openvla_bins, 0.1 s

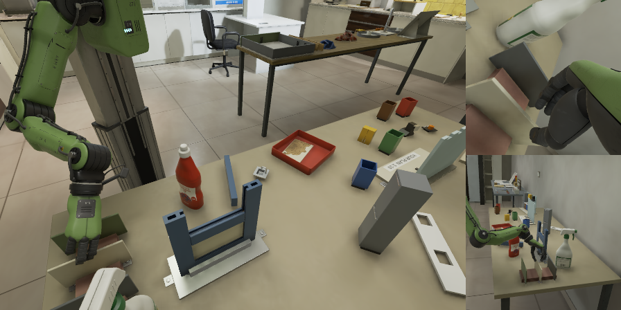R -359 226 531, -43 82 38, 46 56 -69, 26, tips 15 26 124, 24 67 125, 6 68 125, -10 40 66. Base. Camera 1517, 1 -78 -63

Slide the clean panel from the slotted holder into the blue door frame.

129 135 133 130 129 127 55 128 128 128 128 127 128 128 127 129 128 128 128 128 128 128
